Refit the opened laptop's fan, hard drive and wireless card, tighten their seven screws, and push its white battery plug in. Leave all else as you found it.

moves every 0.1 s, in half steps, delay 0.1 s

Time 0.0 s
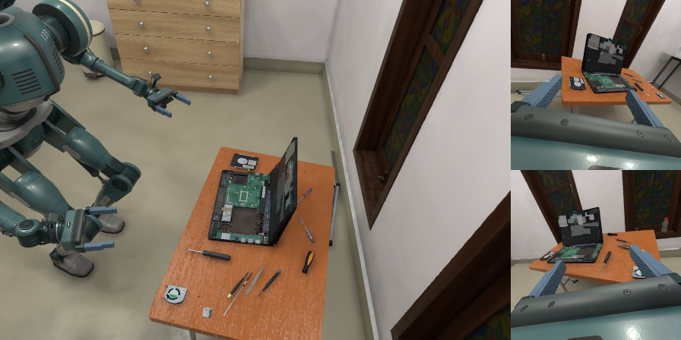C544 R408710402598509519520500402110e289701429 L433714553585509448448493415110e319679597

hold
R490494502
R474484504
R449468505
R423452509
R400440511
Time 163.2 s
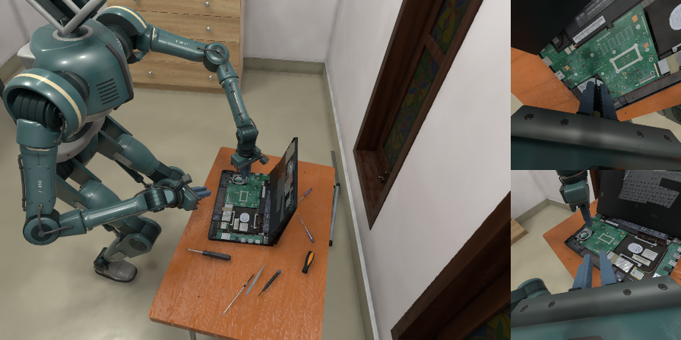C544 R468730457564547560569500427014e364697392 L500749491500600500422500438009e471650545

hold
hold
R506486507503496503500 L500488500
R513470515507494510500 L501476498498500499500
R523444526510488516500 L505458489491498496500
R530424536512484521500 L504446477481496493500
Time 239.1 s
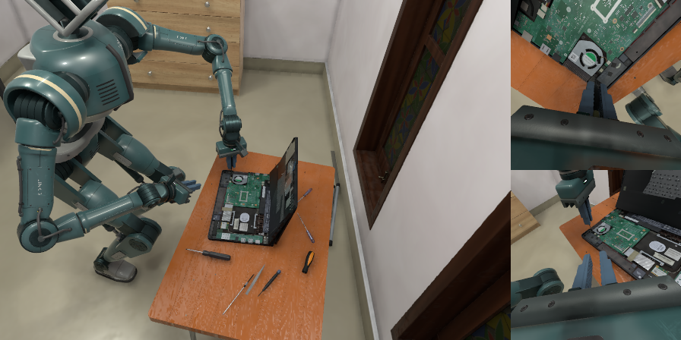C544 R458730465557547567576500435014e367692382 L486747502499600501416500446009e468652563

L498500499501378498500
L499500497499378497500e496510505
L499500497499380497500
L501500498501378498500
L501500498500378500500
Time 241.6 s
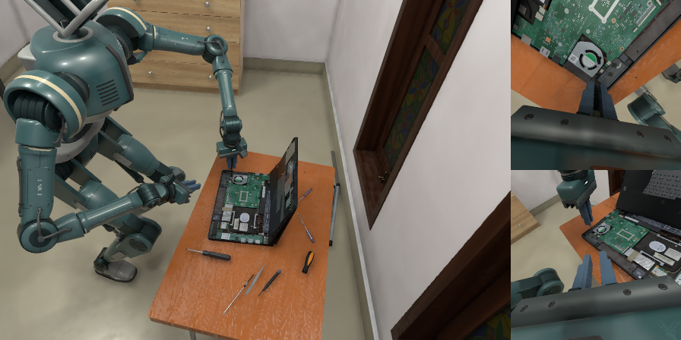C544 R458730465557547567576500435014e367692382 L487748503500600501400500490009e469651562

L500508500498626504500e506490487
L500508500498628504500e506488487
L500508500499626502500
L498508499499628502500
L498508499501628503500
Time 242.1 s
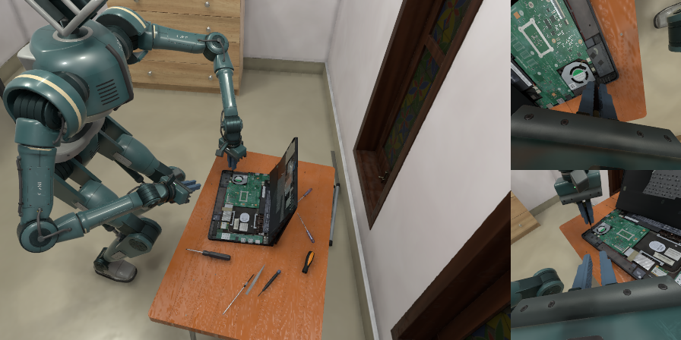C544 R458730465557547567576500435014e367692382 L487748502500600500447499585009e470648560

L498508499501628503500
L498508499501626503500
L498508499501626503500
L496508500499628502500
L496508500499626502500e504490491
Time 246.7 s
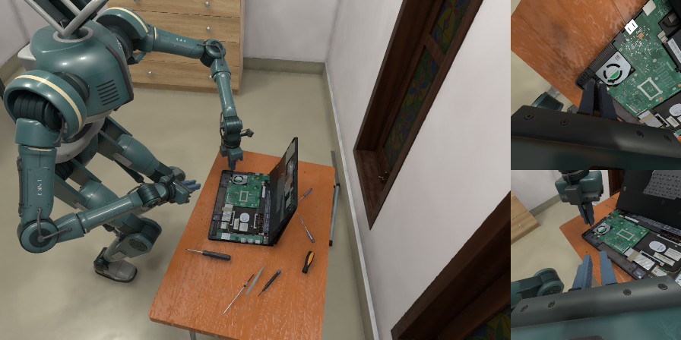C544 R458730465557547567576500435014e367692382 L487748502499600501519501402009e467655564

L498506504499626502500
L498506504501628503500
L498506504501626503500
L498506504501628503500e507484490
L500506504499628502500
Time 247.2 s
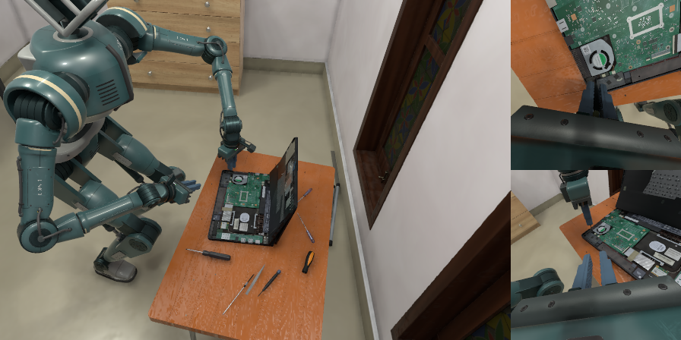C544 R458730465557547567576500435014e367692382 L487748502499600500421500439009e468652562

L500506504501626503500
L501506503501626503500
L501506503502626501500
L501506503500626500500
L501506503499626502500e507490485
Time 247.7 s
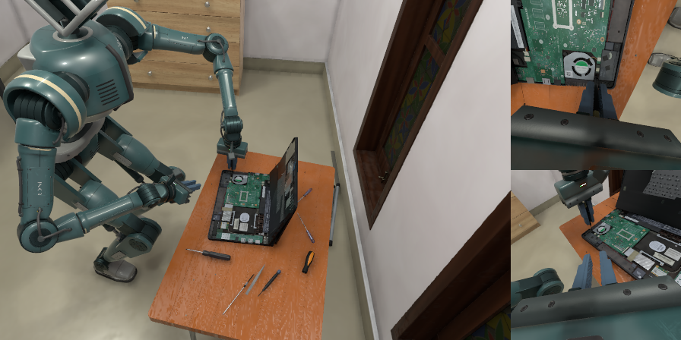C544 R458730465557547567576500435014e367692382 L487748502499600500411499545009e470649561

L501506503501626503500
L502506501502628501500
L502506501500626500500
L502506501500626500500
L500506500500626500500
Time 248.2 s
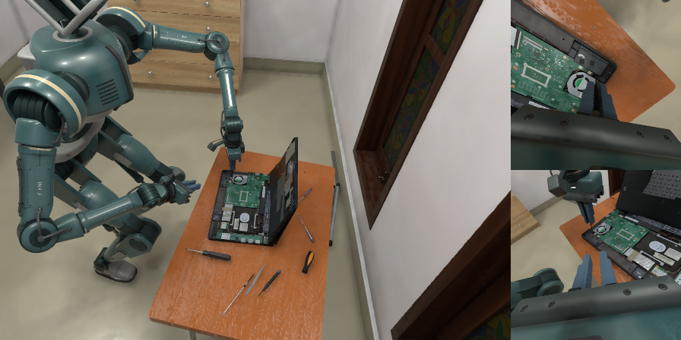C544 R458730465557547567576500435014e367692382 L487748502499600500501500600009e471647558

L500506500502626501500
L500506500502626501500
L499504502499618502500e505490489
L499498502500578500500
L499492502500532500500
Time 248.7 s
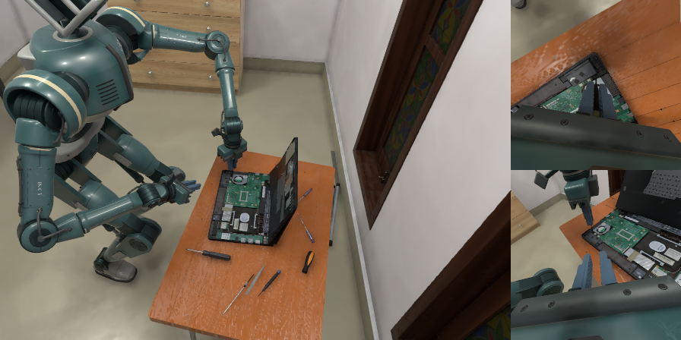C544 R458731465557547567576500435014e367692382 L487748502499600500587501549009e471644557

L500492500
hold
hold
L501500498501450498500
L503500499501402498500
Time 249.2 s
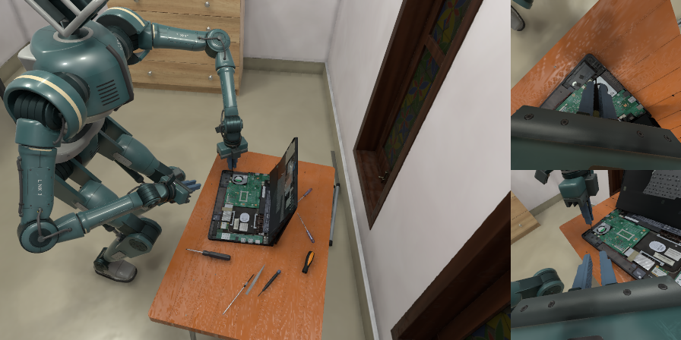C544 R458730465557547567576500435014e367692382 L487747502499600501589501546009e472644557

L502500501501380498500
L501500503500378500500
L499500502501376498500
L501500503501376498500e498504505
L499500502499376497500
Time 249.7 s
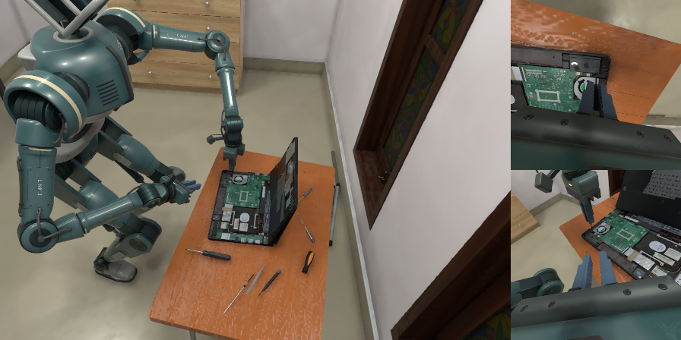C544 R458730465557547567576500435014e367692382 L487747502499600501501499600009e471646558

L499500502499376497500
L497502501501376498500
L497500501501378498500e498506504
L499500502501378498500
L499500502501376498500
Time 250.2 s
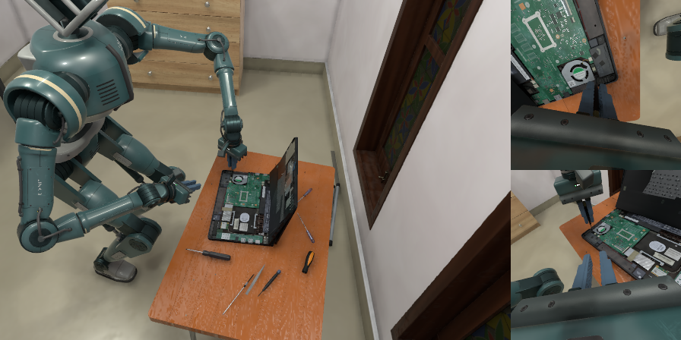C544 R458730465557547567576500435014e367692382 L487747502499600501411499545009e470648560

L497500501501376498500
L496500498499378497500e496506509
L499500497499376497500
L499500497501376498500
L498500499501378498500
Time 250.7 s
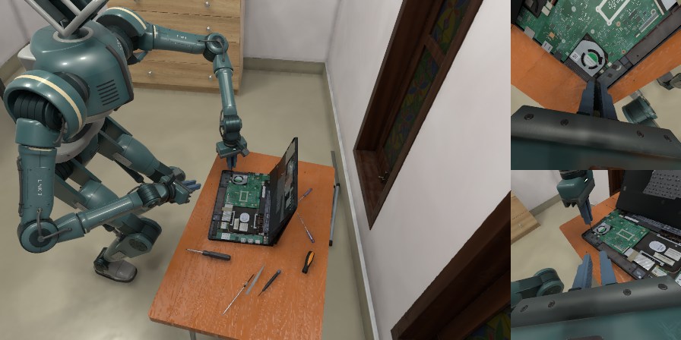C544 R458730465557547567576500435014e367692382 L487747502499600501420500439009e469651562

L498500499501376498500e496512505
L501500498501374498500
L501502498501376498500
L501500498501376498500
L501500498501378498500e494512504
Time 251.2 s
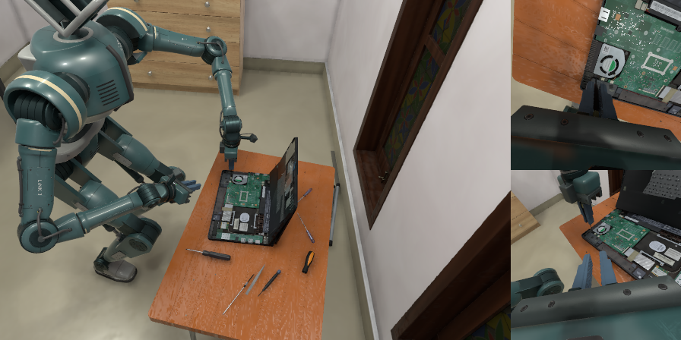C544 R458730465557547567576500435014e367692382 L487747502499600501519501402009e467655564

L502502496499376497500
L501504498499378497500
L500506500501378498500e494514504
L503504499500392500500
L501506498500474500500
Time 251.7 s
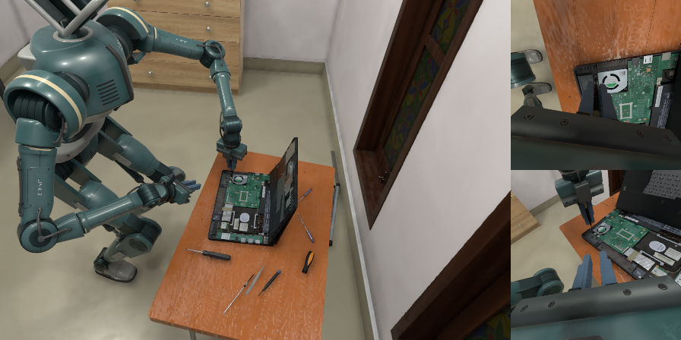C544 R458731465557547567576500435014e367692382 L487748501499600501596501473009e465659564

L499508502500566500500
L497508501499614502500
L497508503501626503500e508484493
L497508503501626503500e509482491
L496508505499628502500e508484493
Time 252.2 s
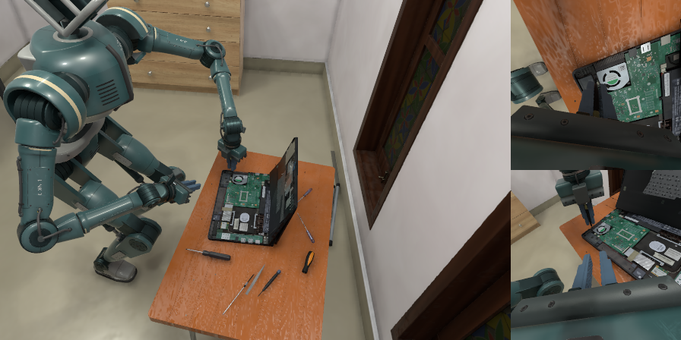C544 R458730465557547567576500435014e367692382 L487748501499600501560501420009e467656563

L498508505499628502500
L498508505499626502500
L498508505501626503500
L498508505502626501500
L499508506502626501500
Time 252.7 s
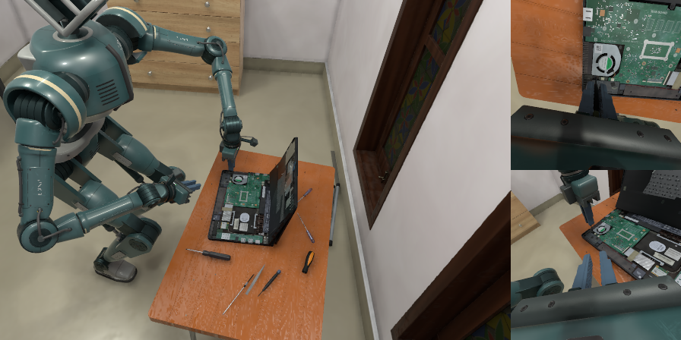C544 R458730465557547567576500435014e367692382 L487748502499600500455500411009e468652562

L499508506501626503500e507486490
L499508506501624503500
L500508504502626501500
L502508505502628501500
L502508505502626501500
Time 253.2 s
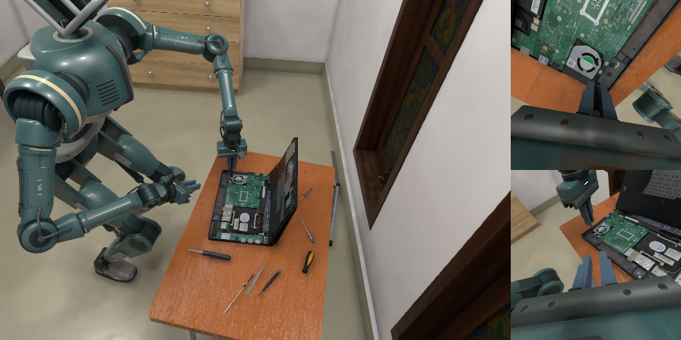C544 R458730465557547567576500435014e367692382 L487748502500600500400500501009e470649560

L502508505501626503500
L503508503502626501500e505488489
L501508503502626501500e506488487
L501508503502628501500e504492486
L501508503502628501500e503494488
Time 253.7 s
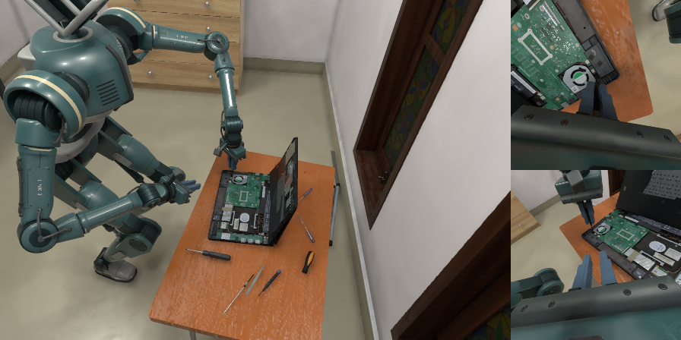C544 R458730465557547567576500435014e367692382 L487748502499600500457500590009e471647558

L501508503502626501500
L499508502502624501500
L499508502499624502500
L499508502499626502500
L499506502500620500500
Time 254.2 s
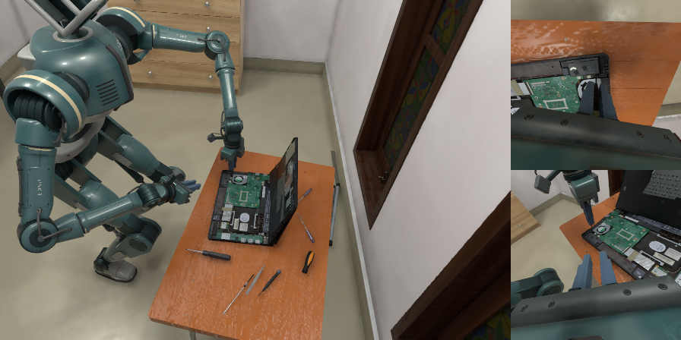C544 R458730465557547567576500435014e367692382 L487748501499600500562501578009e471645557

L499500502503578499500
L499494502
L500492500500506500500
hold
hold
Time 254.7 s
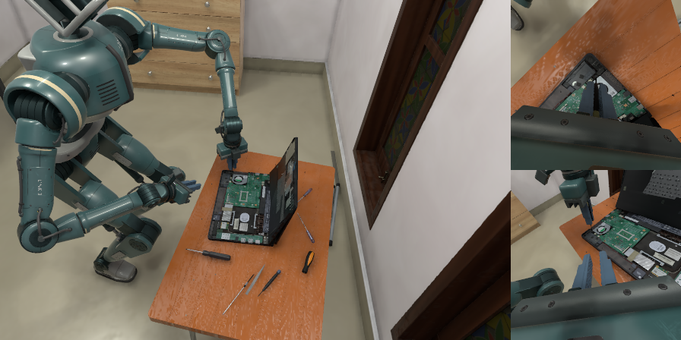C544 R458730465557547567576500435014e367692382 L487747501499600501590500543009e471644557

hold
L502500501500454500500
L504500500500408500500e500498500
L504500502501386498500
L501500503501388498500
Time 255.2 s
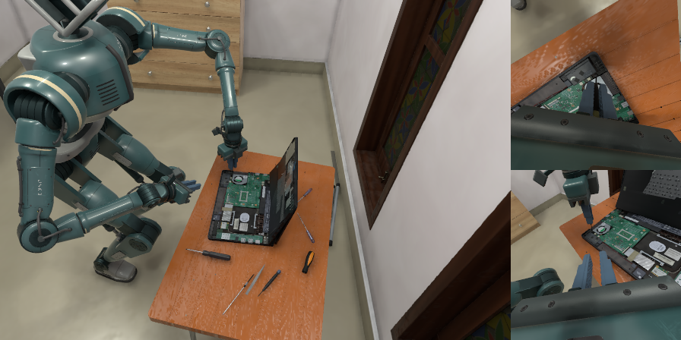C544 R458730465557547567576500435014e367692382 L488747501499600500565500576009e471644557

L500500504501386498500
L500500504501386498500
L500500504501386498500
L498502505501386498500e498506505
L498500504499386497500
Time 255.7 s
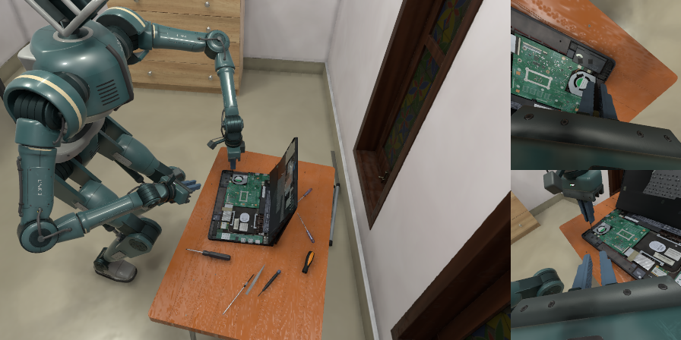C544 R458730465557547567576500435014e367692382 L488747503499600501468499595009e471646559

L497500503499386497500
L495500502500386500500
L495500502500386500500e498508504
L497500501501384498500
L497500501501394498500
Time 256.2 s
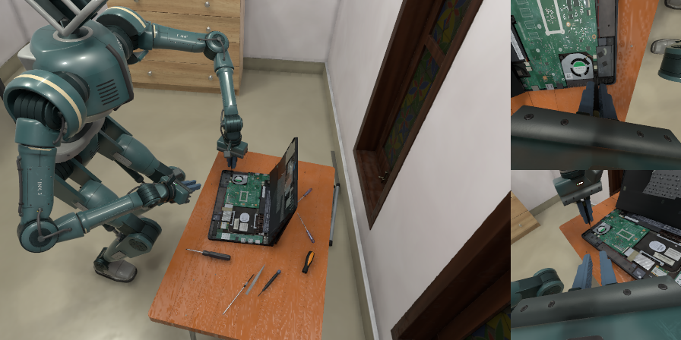C544 R458730465557547567576500435014e367692382 L487747503499600501402499521009e470648561

L498500499501432498500
L498500499500472500500
hold
L500500500500500500500
hold
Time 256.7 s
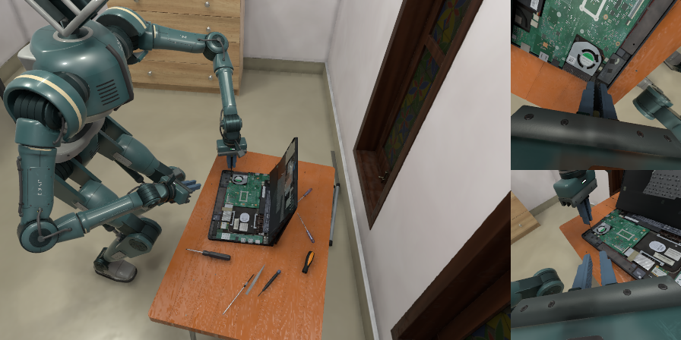C544 R458730465557547567576500435014e367692382 L487747503499600501402499480009e469649562

L500500500500494500500
L498500499500460500500
L496500498501424498500e499504502
L496500498501404498500
L497500497501400498500
L499500497501400498500
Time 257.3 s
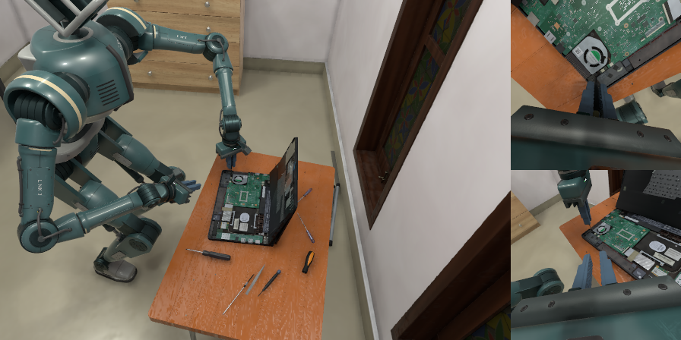C544 R458730465557547567576500435014e367692382 L486747503499600501427500432009e469650563

L499500497501400498500e497508503
L499500497501398498500
L500500496501406498500
L499502497500440500500
hold
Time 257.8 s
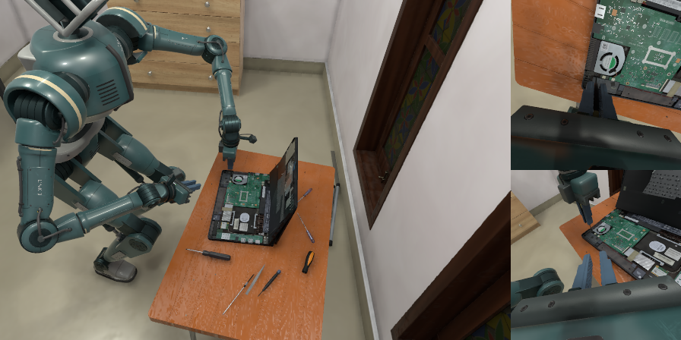C544 R458731465557547567576500435014e367692382 L486747502499600501504501400009e468653563

hold
hold
L501500498501460498500
L502500496501418498500e497506501
L502500496501402498500
